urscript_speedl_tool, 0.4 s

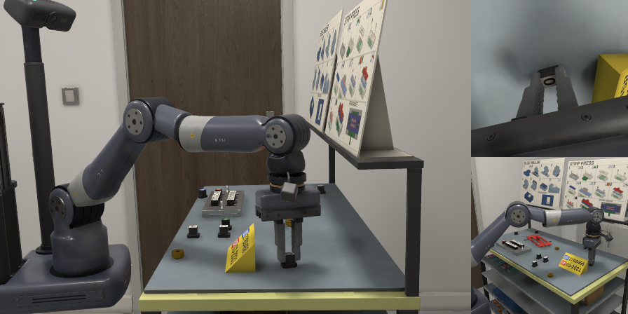R 88 308 826, 0 100 0, -97 0 -22, 18. Base. Camera 342, -1 15 99, 100 4 0

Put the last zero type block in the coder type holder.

speedl(in_tool([-0.062, 0.002, -0.101, -0.01, -0.01, -0.35]), a=5)
rq_move(233)
set_base([0.000, 0.000, 0.000])
